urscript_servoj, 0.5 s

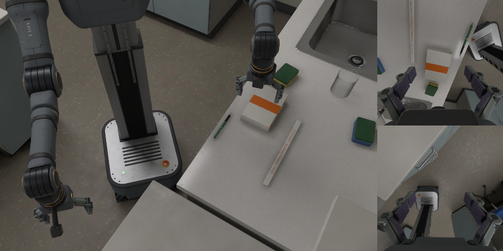R joints 49 0 51 0 -100 0, 642 -216 105, 0 0 -100, 0 -100 0, 106. L joints 2 64 113 62 -103 -12, 415 415 177, 0 8 -100, -53 -84 -7, 106. Torso joints 867. Camera 1051 37 1079, -54 12 -83, 23 97 0
servoj([0.8626, -0.0002, 0.8823, -0.0016, -1.7429, 0.0000]) # right
rq_move(0) # right
servoj([0.0375, 1.1189, 1.9799, 1.0801, -1.8038, -0.2058]) # left
rq_move(0) # left
set_torso([0.867])

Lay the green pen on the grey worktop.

servoj([0.8617, -0.0004, 0.8835, -0.0014, -1.7441, 0.0001]) # right
servoj([-0.0586, 0.6491, 2.0843, 0.5630, -1.8850, -0.4730]) # left
